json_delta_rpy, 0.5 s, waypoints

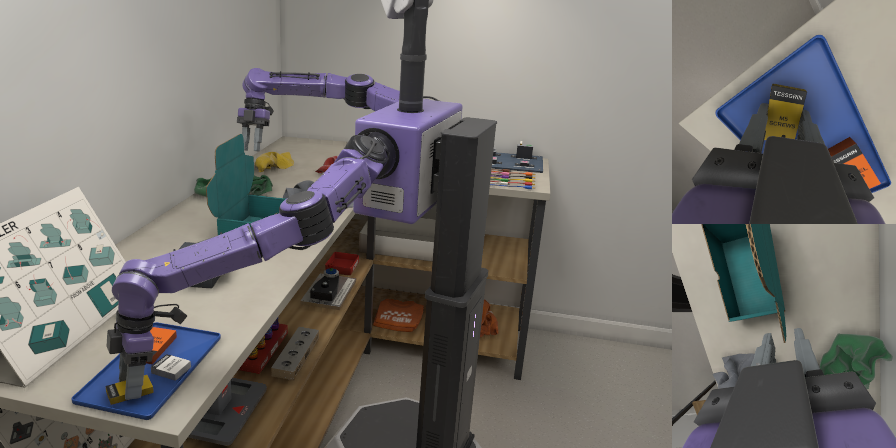R 648 -137 223, -8 33 -94, 98 20 -2, 30. L 278 811 23, 9 15 -98, 84 -55 0, 44. Base. Camera -544 1547 768, 43 -82 -37, -88 -47 1

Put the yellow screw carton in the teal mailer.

{"right": {"position": {"x": 0.0, "y": 0.1, "z": -0.4}}, "left": {"position": {"x": 14.4, "y": -47.6, "z": 39.6}, "rotation": {"roll": -1.0, "pitch": 1.2, "yaw": -8.3}, "grip": 0.44}}
